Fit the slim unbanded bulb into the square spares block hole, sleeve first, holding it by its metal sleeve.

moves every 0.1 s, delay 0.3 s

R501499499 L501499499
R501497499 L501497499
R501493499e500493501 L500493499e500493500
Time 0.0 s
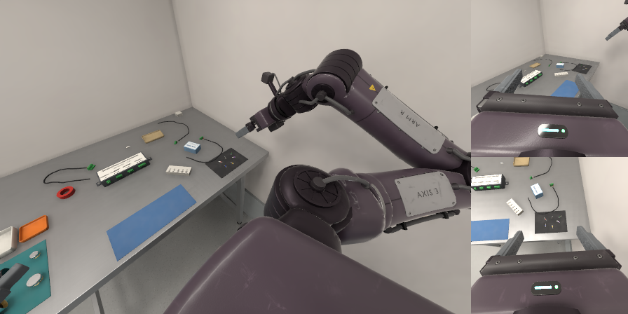C543 R511575370451573548569499572110e599554296 L401570269511507599598518488110e423576130

R500486499e500486500 L500486499e500486500
R500480499e500480501 L501480499e500481500
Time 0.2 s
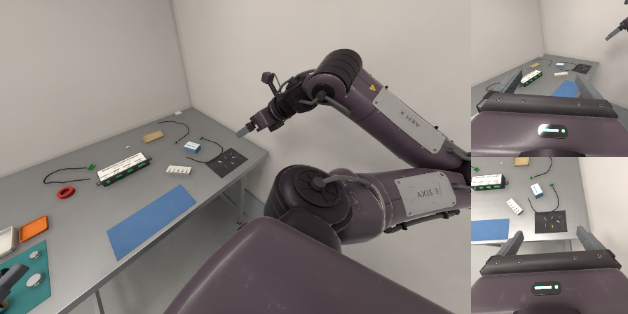C543 R511575370452573548569499572110e599553296 L401570269511507599598518488110e423576130

R501475499e500478502 L501475499e499479500
R501475499e500478502 L501475499e499480501
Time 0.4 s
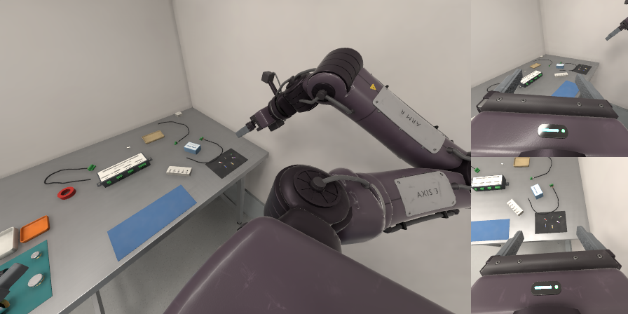C543 R511575370451573548569499572110e599554296 L401569269511507599598518488110e423577130

R501477499e500479501 L501477499e500480501
R501479499e500479500 L501479499e500479500
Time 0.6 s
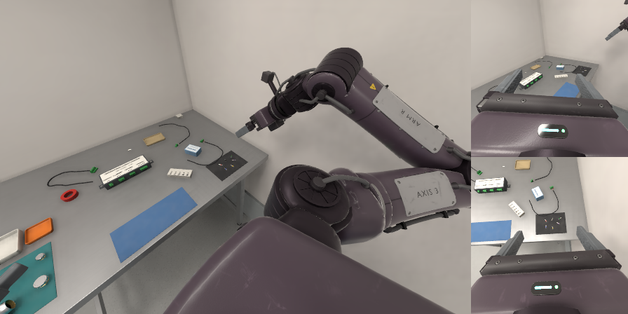C543 R511574370451573548569499572110e599554296 L401569269511507599598518488110e423578130

R501479499e500479500 L501480499e500479500
R501480499e500479500 L501480499e500480500
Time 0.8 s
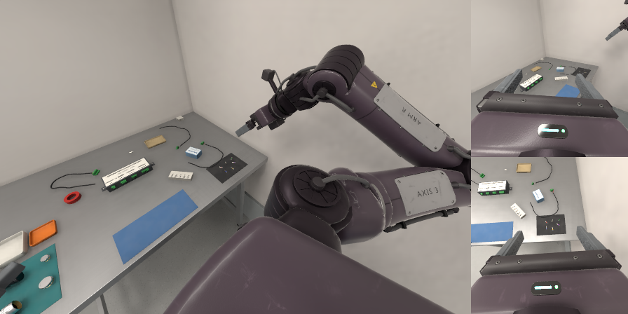C543 R511573370451573548569499572110e599553297 L401568269511507599598518488110e423576130

R500478499e500479501 L501478499e500480500
R501479499e500479501 L500479499e500480500
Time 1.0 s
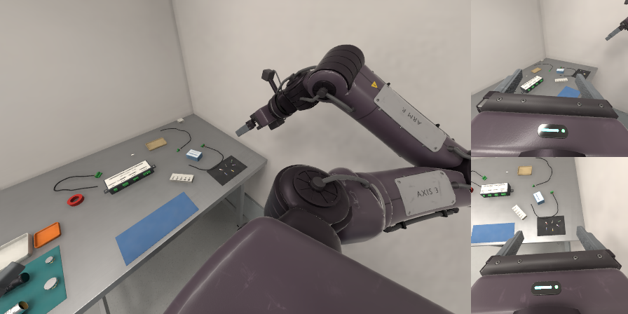C543 R511573370452573548569499572110e599554297 L401568269511507599598518488110e423577130

R501479499e500479500 L500479499e500480500
R501479499e500479500 L501479499e500480500
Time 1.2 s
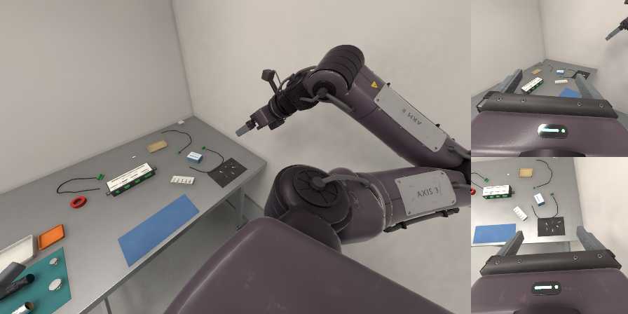C543 R511573370452573548569499572110e599553297 L401568269511507599598518488110e423576130

R501479499e500480500 L501479499e500480500
R501481499e500481500 L501481499e500480500
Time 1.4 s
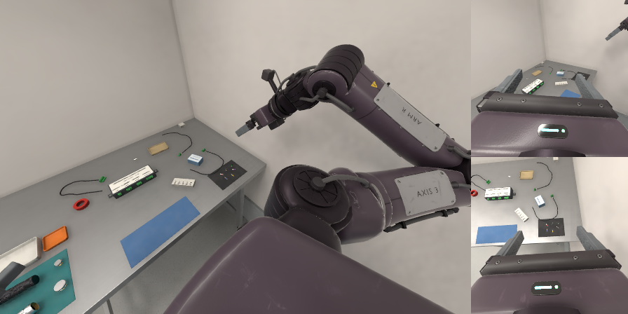C543 R511573370452573548569499572110e599554297 L401568269511507599598518488110e423577130

R501486499e500483498 L501486499e501482500
R500492499e500489499 L501493499e501489500
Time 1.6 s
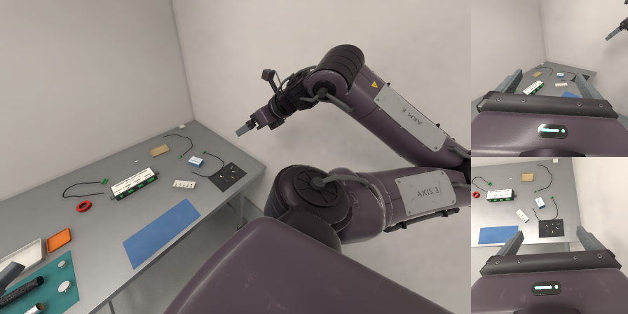C543 R511573370452573548569499572110e599553297 L401568269511507599598518488110e423576130

hold
hold
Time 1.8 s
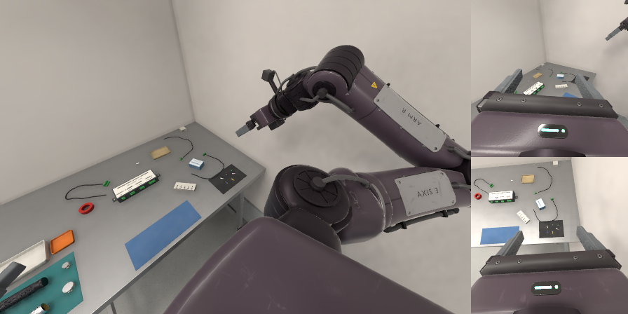C543 R511574370452573548569499572110e599554297 L401569269511507599598518488110e423577130

R501499500
hold
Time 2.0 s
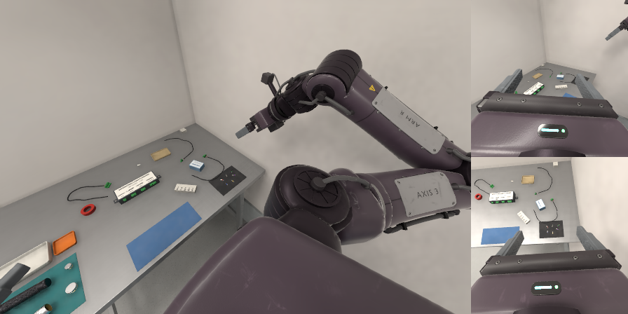C543 R511575370452573548569499572110e599554296 L401570269511507599598518488110e423577130

R501499499
B502498503
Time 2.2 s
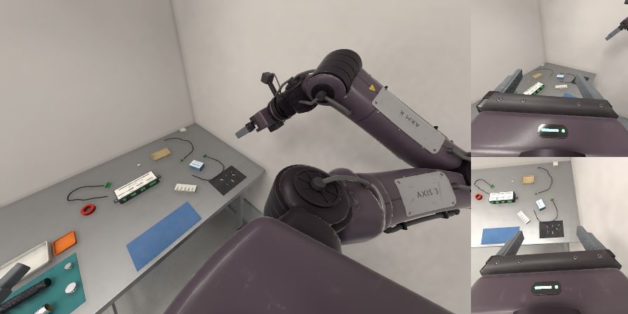C543 R511575370452573548569499572110e599553296 L401570269511507599598518488110e423576130

B507492510
B515484519
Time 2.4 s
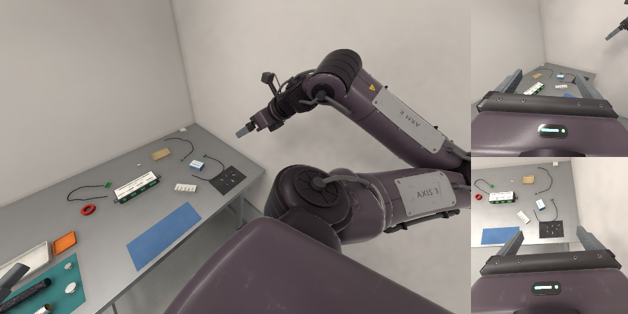C543 R511575370452573548569499572110e599553296 L401570269511507599598518488110e423576130

B522476528
B529470537
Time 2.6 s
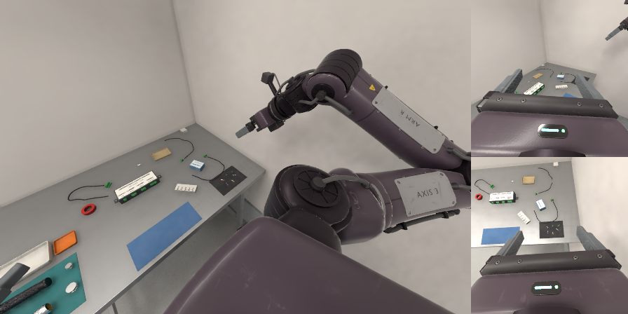C543 R511575370451573548569499572110e599554296 L401570269511507599598518488110e423576130

B535464545
B540459551
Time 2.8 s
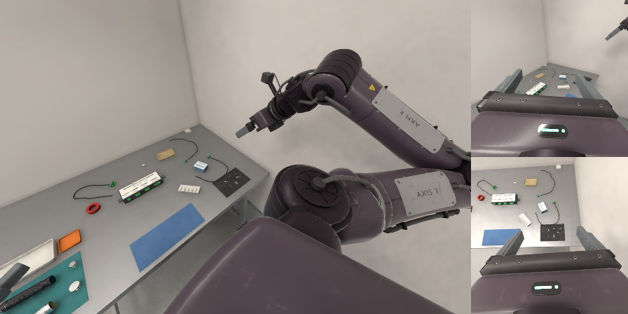C542 R511574370451573548569499572110e599554296 L401570269511507599598518488110e422577131

B543456555
B545455558
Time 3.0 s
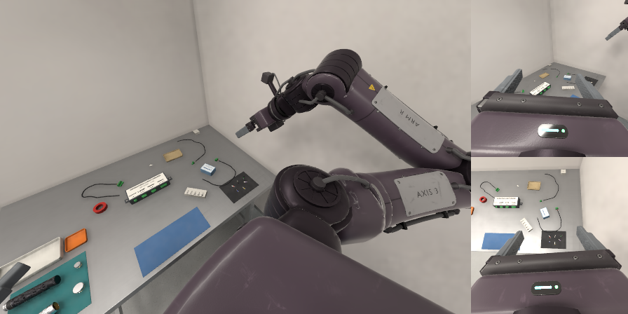C543 R511575370451573548569499572110e600554293 L401570269511507599598518488110e421577130

B547453560
B546454559
